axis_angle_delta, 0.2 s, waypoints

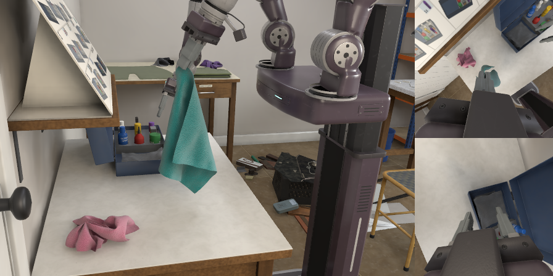R 427 -189 169, 39 37 -85, 92 -14 36, 54. L 431 119 402, 45 -17 -88, -73 -64 -25, 2. Base. Camera 612 1099 574, -23 -91 -35, -97 23 3

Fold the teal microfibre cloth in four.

right position: -0.3 2.7 0.8; rotation: 0.76 0.08 0.64 9.0; gripper: 5.7
left position: -0.2 0.4 -0.3; rotation: 0.31 -0.17 -0.93 13.1; gripper: 0.3
base: 0.0 0.0 0.0
